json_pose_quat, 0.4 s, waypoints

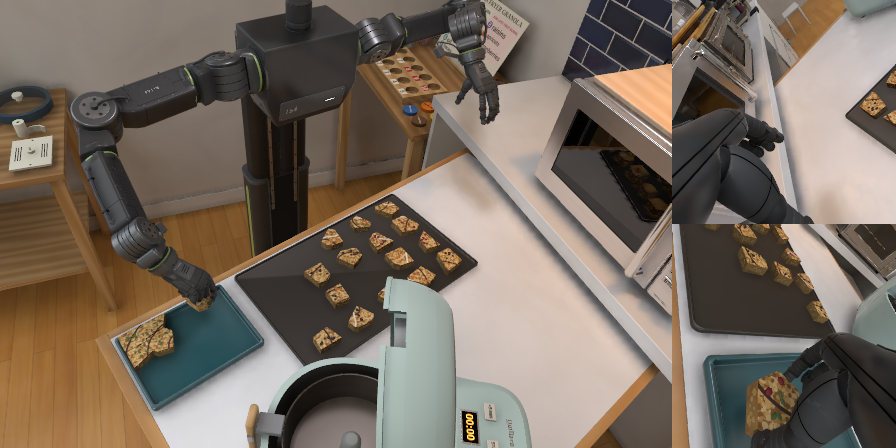R 423 -461 64, -1 0 -100, 66 75 0, 33, tips 13 8 105, 12 70 105, 5 38 54, -9 35 48, -18 35 44. L 401 298 297, 0 -1 -100, -100 0 0, 81, tips 13 10 103, 18 -89 104, 3 -90 105, -11 -90 102, -24 -88 86. Base. Camera 1141 -608 991, -58 40 -71, 53 85 5
{"right": {"position": [0.423, -0.461, 0.064], "rotation": [0.004, -0.352, -0.936, 0.000], "gripper": 0.033, "thumb": [0.013, 0.008, 0.105], "index": [0.012, 0.070, 0.105], "middle": [0.005, 0.038, 0.054], "ring": [-0.009, 0.035, 0.048], "little": [-0.018, 0.035, 0.044]}, "left": {"position": [0.401, 0.298, 0.297], "rotation": [0.002, 0.708, -0.707, 0.003], "gripper": 0.081, "thumb": [0.013, 0.010, 0.103], "index": [0.018, -0.089, 0.104], "middle": [0.003, -0.090, 0.105], "ring": [-0.011, -0.090, 0.102], "little": [-0.024, -0.088, 0.086]}, "base": [0.000, 0.000, 0.000]}

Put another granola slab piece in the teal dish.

{"right": {"position": [0.427, -0.513, 0.057], "rotation": [-0.001, -0.632, -0.775, -0.002], "gripper": 0.018, "thumb": [0.013, 0.014, 0.105], "index": [0.013, 0.063, 0.105], "ring": [-0.008, 0.035, 0.049]}}
